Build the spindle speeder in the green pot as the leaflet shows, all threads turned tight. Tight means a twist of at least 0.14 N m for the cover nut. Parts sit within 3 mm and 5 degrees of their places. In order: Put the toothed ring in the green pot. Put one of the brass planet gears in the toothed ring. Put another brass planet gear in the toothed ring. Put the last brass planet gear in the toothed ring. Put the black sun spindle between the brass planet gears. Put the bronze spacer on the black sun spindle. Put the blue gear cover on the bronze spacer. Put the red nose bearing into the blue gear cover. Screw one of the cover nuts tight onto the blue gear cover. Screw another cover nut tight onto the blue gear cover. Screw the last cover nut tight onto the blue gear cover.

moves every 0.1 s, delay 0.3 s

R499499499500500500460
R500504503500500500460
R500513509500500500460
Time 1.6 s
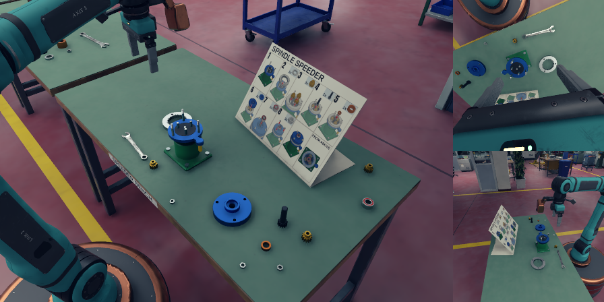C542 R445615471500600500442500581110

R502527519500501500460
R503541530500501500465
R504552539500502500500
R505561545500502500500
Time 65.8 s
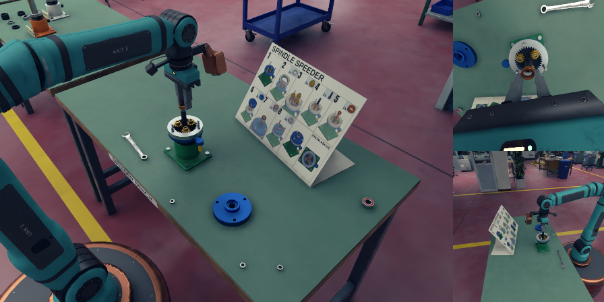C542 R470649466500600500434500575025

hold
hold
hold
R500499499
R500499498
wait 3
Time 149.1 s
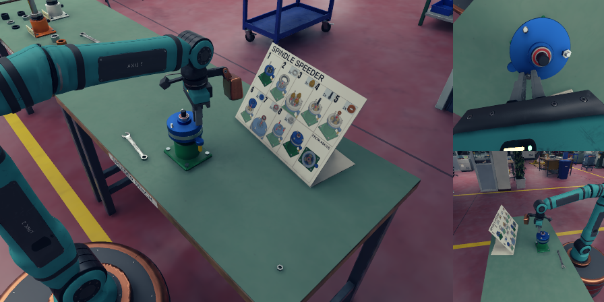C542 R480660462499600500483500599012

R501499499499574499500
R500499499499573499500
R500499499499573500500
R500499499500573500500
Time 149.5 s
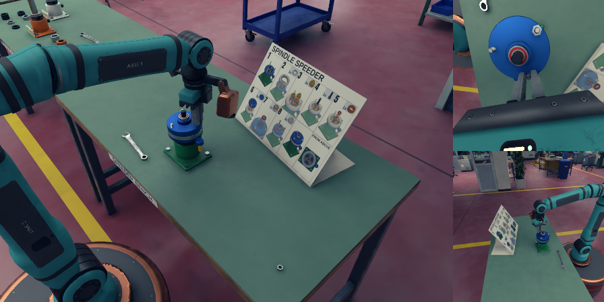C542 R480660462500600500562500579012

R500499499500573500500
R500499499500563500500
R500499499500541500500
R500499499500520500500
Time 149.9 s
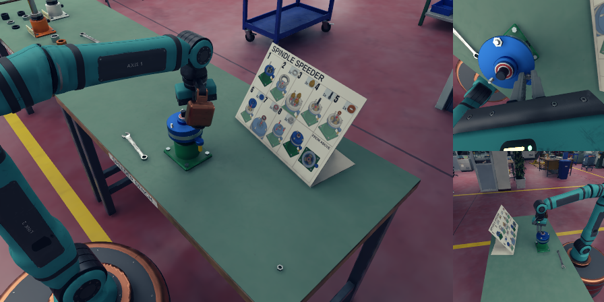C542 R480660462500600500600500508012

R500499499500507500500
hold
hold
hold
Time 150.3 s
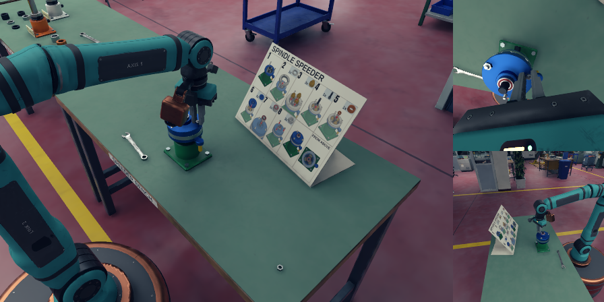C542 R480660462500600500593500463012

R500499499500500500510
R500499499500500500507
hold
hold
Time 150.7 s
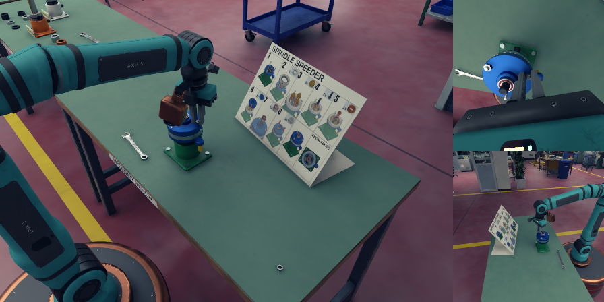C542 R480660462500600500592500462018

R499499499500497500500
R499499499500479500500
R499499499500456500500
R499499499500438500500
